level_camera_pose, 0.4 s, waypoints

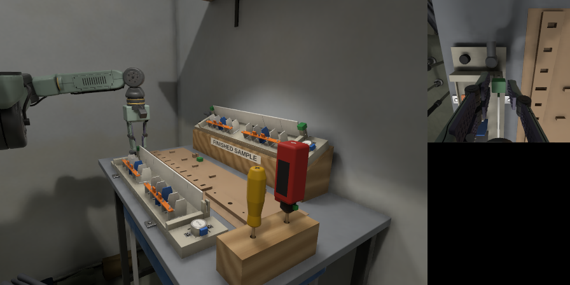R -282 258 927, 0 100 0, 84 0 55, 28. Base. Camera 339, 0 26 97, 100 -1 0
R430564482500600500584500555028 B500500500

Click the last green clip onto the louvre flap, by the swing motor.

R433555483500600500589500546034
